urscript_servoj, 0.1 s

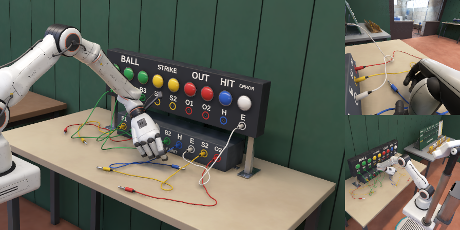R joints 3 49 83 -74 82 150, 685 -235 35, 34 -39 -86, -74 -67 1, 29, tips 23 32 156, 23 102 157, 9 62 106, -14 57 94, -31 55 84. Torso joints 523. Base. Camera -699 -1235 755, 78 55 -30, 60 -80 7
servoj([0.0534, 0.8578, 1.4515, -1.2925, 1.4248, 2.6202])
rq_move(201)
set_thumb([0.023, 0.032, 0.156])
set_index([0.023, 0.102, 0.157])
set_middle([0.009, 0.062, 0.106])
set_ring([-0.014, 0.057, 0.094])
set_little([-0.031, 0.055, 0.084])
set_torso([0.523])
set_base([0.000, 0.000, 0.0000])

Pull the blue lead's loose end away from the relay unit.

servoj([0.0527, 0.8664, 1.4472, -1.2917, 1.4044, 2.6239])
set_thumb([0.023, 0.031, 0.156])
set_index([0.023, 0.103, 0.157])
set_ring([-0.014, 0.057, 0.093])
set_little([-0.030, 0.056, 0.084])
set_base([0.000, 0.000, -0.0005])
